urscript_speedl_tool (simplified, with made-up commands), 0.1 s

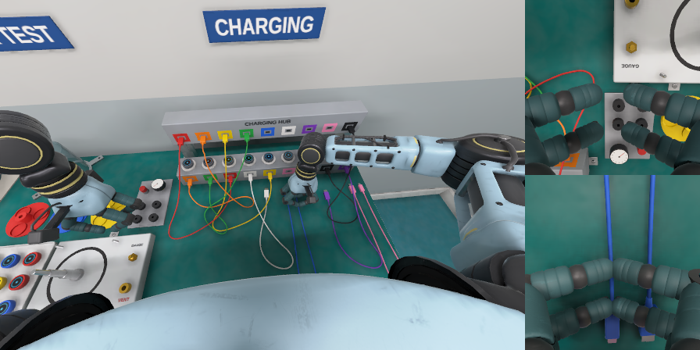R 118 553 239, -4 97 -25, -99 -7 -8, 0, tips 19 -6 109, 19 6 109, -19 6 109, -19 -7 109. L -322 387 116, 2 98 -20, -100 0 -10, 14, tips 19 15 109, 19 -15 109, -19 -15 109, -19 15 109. Base. Head -6 57. Camera 1331, 0 84 54, 100 0 0

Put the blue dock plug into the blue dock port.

right: speedl(in_tool([0.003, -0.002, -0.019, 0.00, 0.00, 0.00]), a=5)
right: rq_move(255)
right: set_thumb([0.000, 0.000, 0.000])
right: set_index([0.000, 0.000, 0.000])
right: set_middle([0.000, 0.000, 0.000])
right: set_ring([0.000, 0.000, 0.000])
left: speedl(in_tool([0.000, 0.000, 0.000, 0.00, 0.00, 0.00]), a=5)
left: rq_move(223)
left: set_thumb([0.000, 0.000, 0.000])
left: set_index([0.000, 0.000, 0.000])
left: set_middle([0.000, 0.000, 0.000])
left: set_ring([0.000, 0.000, 0.000])
set_base([0.000, 0.000, 0.00])
set_head([0.00, 0.00])
